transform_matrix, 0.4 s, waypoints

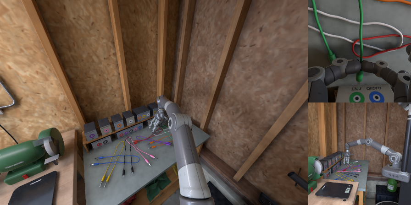R 784 7 34, -8 6 -100, -44 89 8, 0, tips 0 -10 158, 30 97 176, 0 12 159, -30 96 176. Base. Camera 31 147 737, 86 -9 -50, -11 -99 0
matrix: -0.893 -0.445 -0.075 0.784 -0.449 0.892 0.056 0.007 0.042 0.084 -0.996 0.034; gripper: 0.000; thumb: 0.000 -0.010 0.158; index: 0.030 0.097 0.176; middle: 0.000 0.012 0.159; ring: -0.030 0.096 0.176
base: 0.000 0.000 0.000

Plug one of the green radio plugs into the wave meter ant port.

matrix: -0.890 -0.452 -0.058 0.788 -0.455 0.888 0.063 0.008 0.023 0.082 -0.996 0.035; gripper: 0.001; thumb: 0.000 0.002 0.150; index: 0.030 0.095 0.177; middle: 0.000 -0.007 0.148; ring: -0.030 0.094 0.176
